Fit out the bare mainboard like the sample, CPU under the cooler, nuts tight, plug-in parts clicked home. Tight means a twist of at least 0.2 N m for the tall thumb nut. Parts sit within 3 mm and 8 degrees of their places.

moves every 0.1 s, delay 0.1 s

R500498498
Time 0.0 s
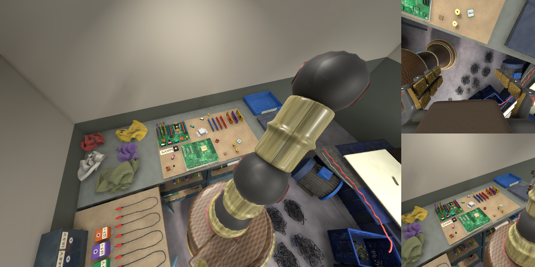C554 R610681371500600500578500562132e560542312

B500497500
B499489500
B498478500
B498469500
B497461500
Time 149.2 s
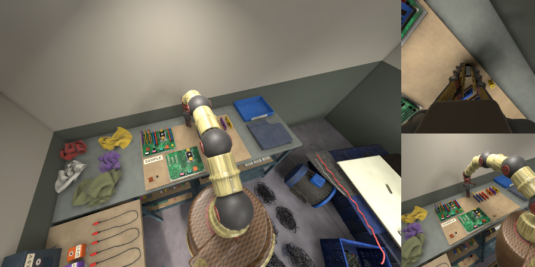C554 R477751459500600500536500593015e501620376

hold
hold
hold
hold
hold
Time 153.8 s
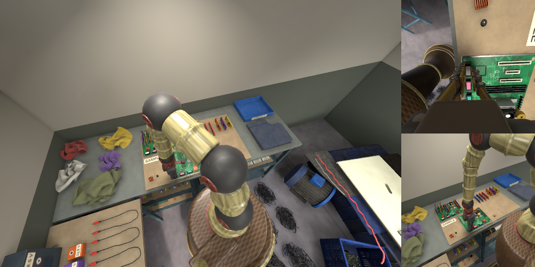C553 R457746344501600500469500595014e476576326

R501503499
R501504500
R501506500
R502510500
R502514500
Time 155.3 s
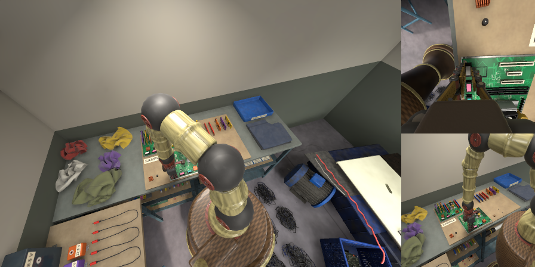C553 R457748344501600500469500595014e474577327

hold
hold
R501496500500500500510
hold
hold
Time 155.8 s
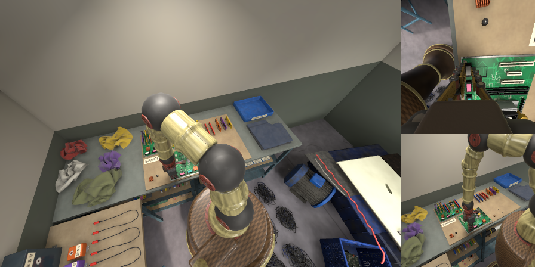C554 R457748344500600500469500595014e475577327

hold
hold
hold
hold
R502500500
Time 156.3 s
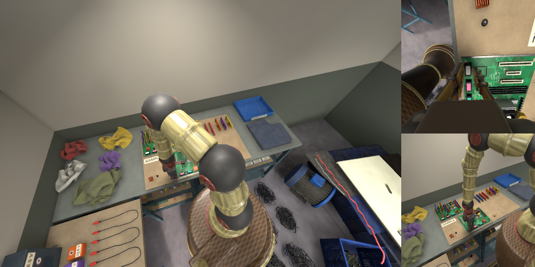C553 R457747344500600500469500595024e475576327

R501498500500501501500
R500490500500502501500
R497481500500506500505
R489480500500516500500
R480485501500527500500
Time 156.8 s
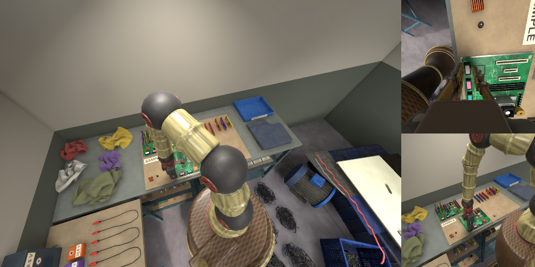C554 R456743344500600500476500597024e476573325

R473492502500534500500
R471496502500537500500
R471498502500538500500
R471498503500539500500
R472500502500538501500
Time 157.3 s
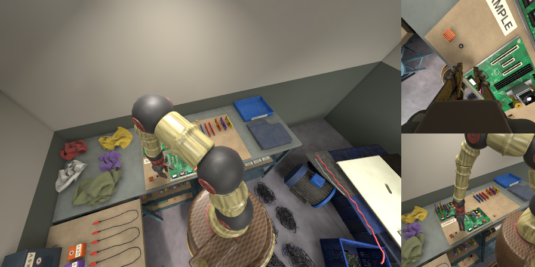C553 R442740345501600501537499593029e472573321

R472500502500537501500
R475502501500534501500
R478504502500529501500
R487508500500520501500
R493508500500512501500
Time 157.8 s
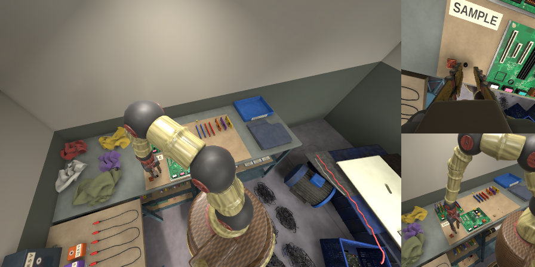C553 R428742346501600500583499556029e465577320

R498505500
R500501500500502500500
hold
hold
R502505499500499501500
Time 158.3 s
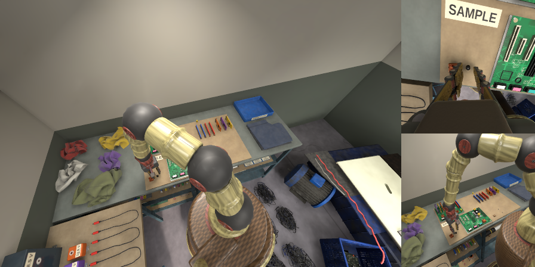C553 R427744346501600500587499549029e463580320

R503512499
R503515499
R502512499
R502507499
hold
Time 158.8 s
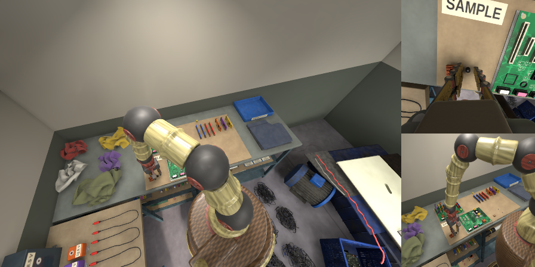C554 R427751345501600500587499550029e461585322

hold
R502498499499500501471
hold
R501498500500500500500
hold
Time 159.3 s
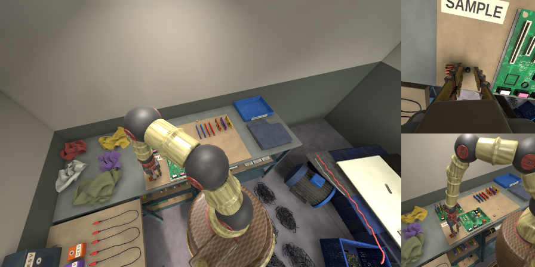C553 R427751345500600499587500550029e461585322

hold
hold
hold
hold
hold
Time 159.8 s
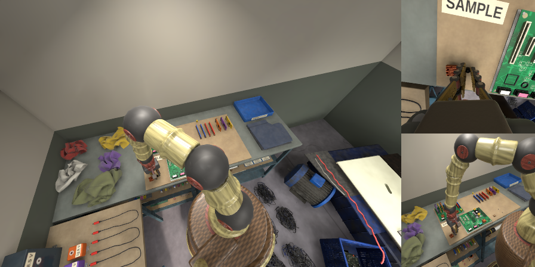C553 R427751346500600500587500550012e461585322

hold
hold
hold
hold
hold
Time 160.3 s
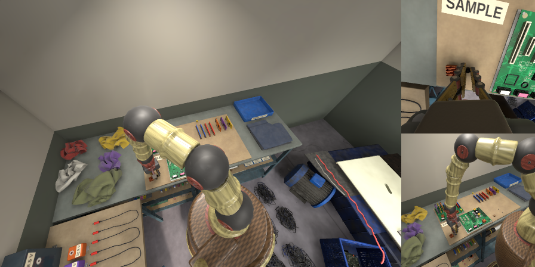C553 R427751346500600500587500550011e461585322

R506490501500502500500
R514482503500505500500
R529479506500510501500
R544483508500515500500
R554488511500518500500
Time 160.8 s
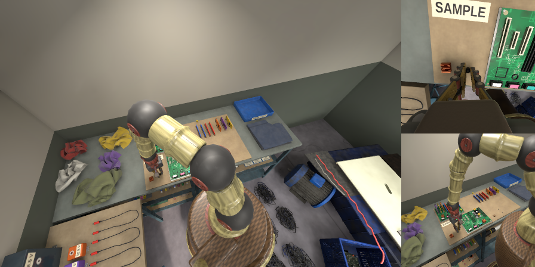C553 R435745347499600500591501541011e466579323

R555491512500519499500
R550495510500518499500
R543497509500516499500
R537500507500513499500
R532501507500511499500
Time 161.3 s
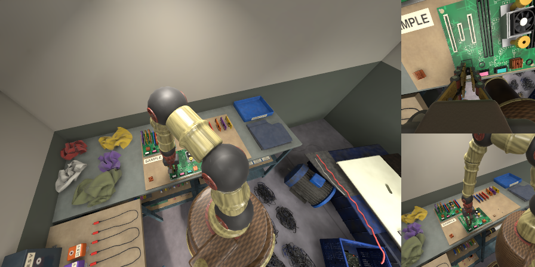C554 R459742352499600500599501511011e479573329

R524504505500508499500
R516507503501505500500
R508505501
R503501500500501500500
hold
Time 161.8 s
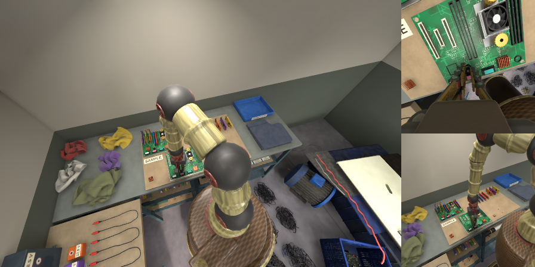C554 R468745354500600500600500500011e484574333

hold
R501501500
R502503500
R502505500
R501504500
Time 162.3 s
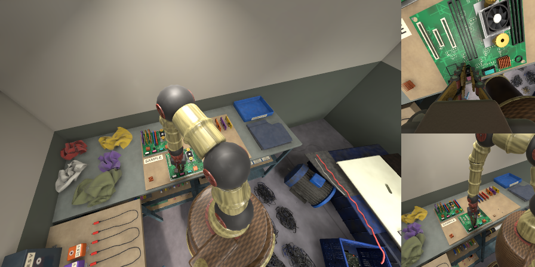C554 R468746355500600500600500500011e484575334

R501504500
R501504500
R501506500
R501510499
R501514499
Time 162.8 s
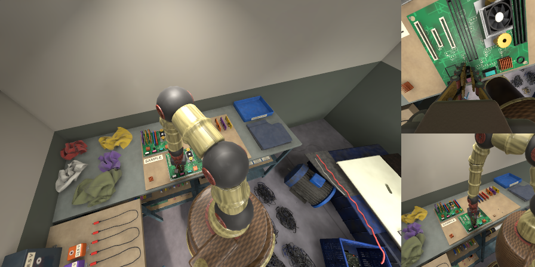C553 R468748355500600500600500500011e483577335

R501517500
R501518500
hold
hold
R501510500
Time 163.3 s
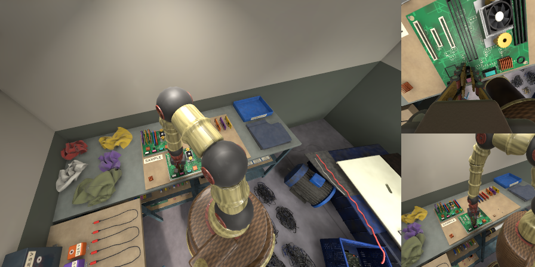C553 R467748357500600500600500500011e481578338

R501503500
R501499500
R501497500
R501496500
hold
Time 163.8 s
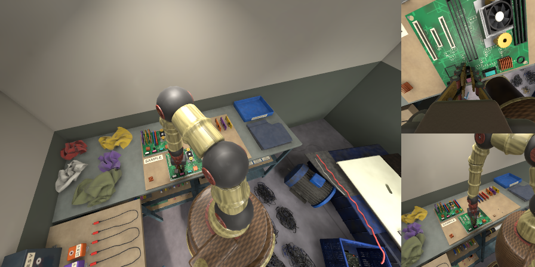C554 R468748354500600499600500500011e484577335

hold
R501496500500500500511
hold
hold
hold
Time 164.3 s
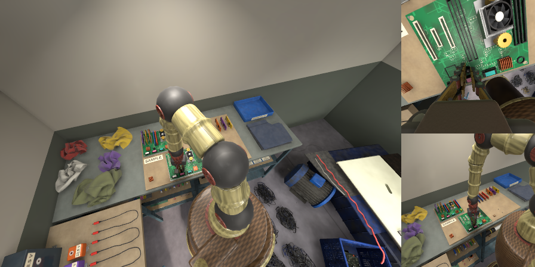C554 R468748354500600500600500500014e484577334

hold
hold
R500494499500501500500
R498485498500503500500
R487480495500509500522
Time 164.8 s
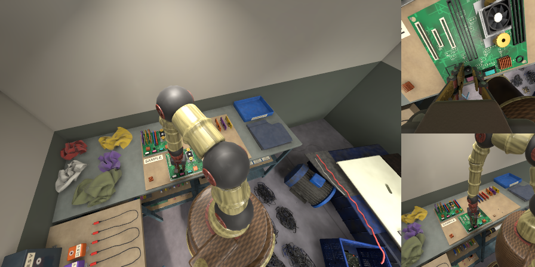C554 R468746354500600500600500499022e484576334

R472482491500518500500
R456487487500527500500
R447493485500533500500
R444497484500535500500
R444498484500535501500
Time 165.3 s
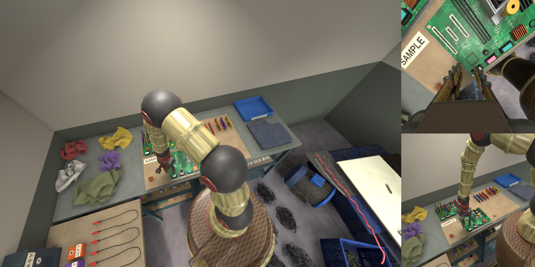C553 R448740349501600500591499458037e476572325

R448498484500534501500
R454499485499531501500
R460501488499527501500
R466503490500523501500
R474505493500517501500
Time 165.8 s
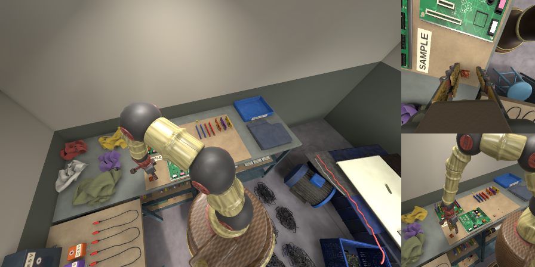C553 R424740342502600500555499417044e464576317

R483507495500511501500
R493507497500506501500
R498503499500503501500
hold
hold
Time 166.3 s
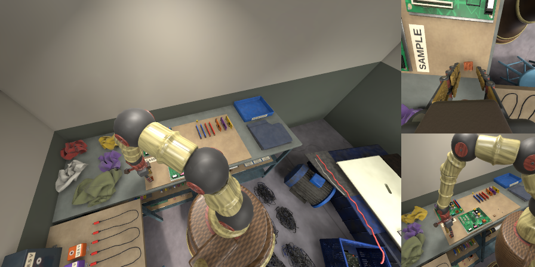C553 R417743340501600500542500409044e459581316

hold
hold
R502506499
R503513499500501501500
R503517498
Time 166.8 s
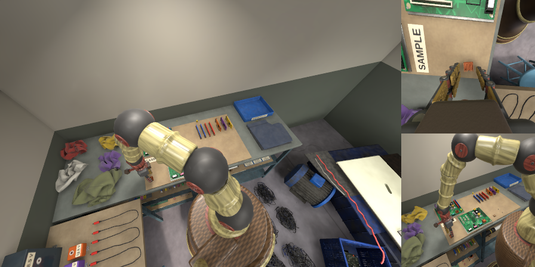C553 R417745340501600500542500409044e458581316

R501513500
R501507500
R501501500
hold
R502498499500500500460
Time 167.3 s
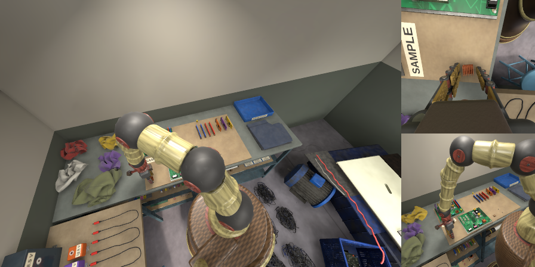C553 R417751340500600500541500409044e456586317

R501498500500500500460
R501498500500500500460
hold
hold
R501498500500500501460
hold
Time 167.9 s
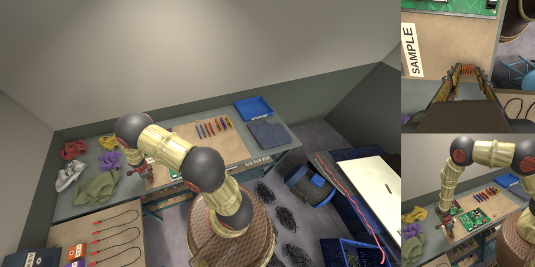C553 R417751340500600500541500409034e456586317

R501498500500500500500
hold
hold
hold
hold
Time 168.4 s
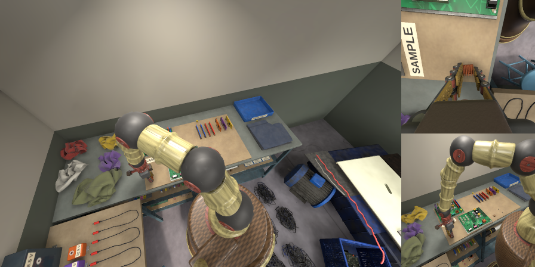C553 R417750340500600500541500409027e456586317

hold
hold
R504490500500497500500
R508483502500493500500
R516479505500484500500
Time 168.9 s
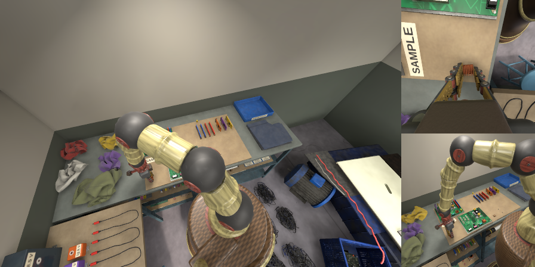C553 R418750340500600500543500410027e457585317

R526482508500476500500
R532487511500469500500
R535492511500466500500
R535495511500465499500
R534495511500465499500
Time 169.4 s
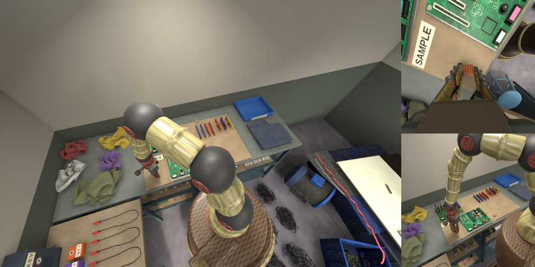C553 R432742345499600500581500441027e467576321

R534494511500465500500
R535495510500465500500
R535496511500466500500
R533499511500467499500
R528502509500471499500
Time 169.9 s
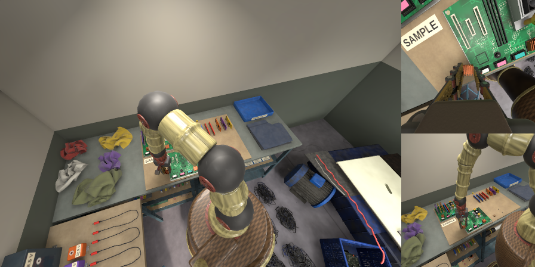C553 R447741350499600499600501494027e475573325

R523506507500476499500
R516508504501484500500
R509509502501492500500
R504505500500497500500
hold
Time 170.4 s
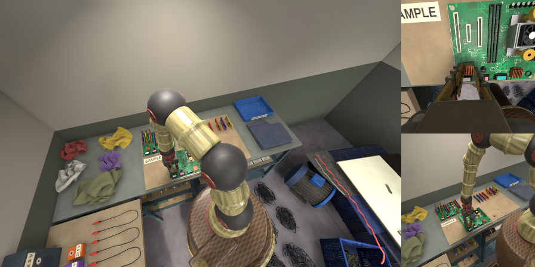C554 R457745353500600499595500530027e478576330

R501498500
hold
R502499500
R501501501501500500500
R501503501
R501504501
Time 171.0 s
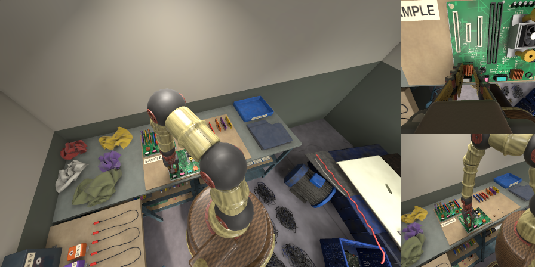C554 R457745353500600499595500530027e478576330

R502504500
R502504499
R502503500
R502507499
R502511499
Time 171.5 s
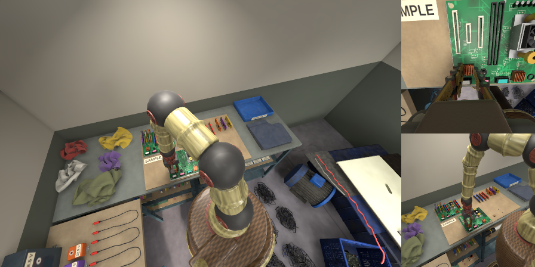C553 R457747354500600500595500531027e477578331

R502515500
R502518500
R502519500
hold
hold
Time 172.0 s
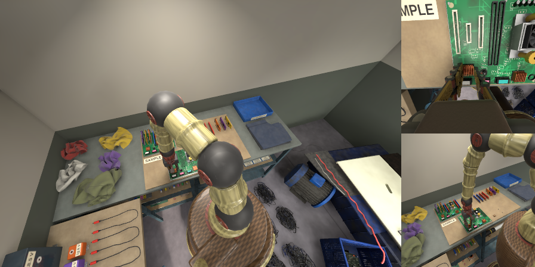C553 R455748356500600500595500531028e475580334

hold
R502510500
R502503500
R502500500
R501497500
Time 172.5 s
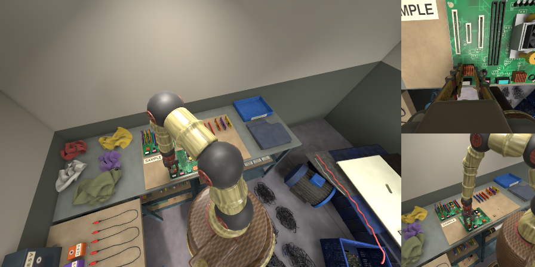C553 R456748355500600500595500531027e476579333

hold
hold
R501497500500500500510
hold
hold
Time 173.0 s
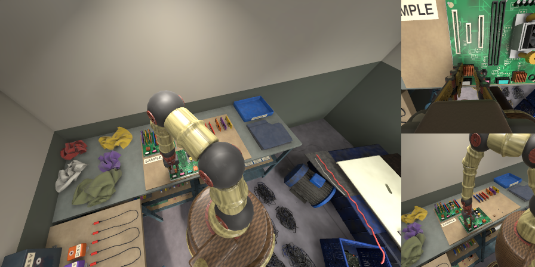C554 R457748354500600500595500530027e477579331

hold
R502498499
hold
R502497500
R502488500
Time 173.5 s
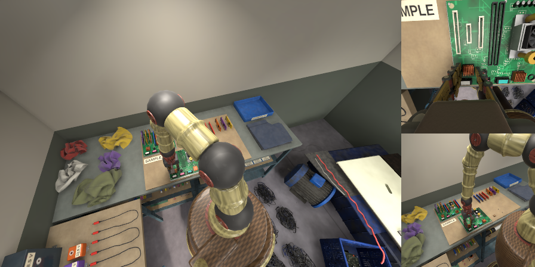C554 R457747354500600500595500531037e477578331

R503478503500500500492
R506469513
R509467526
R513474539
R517484548
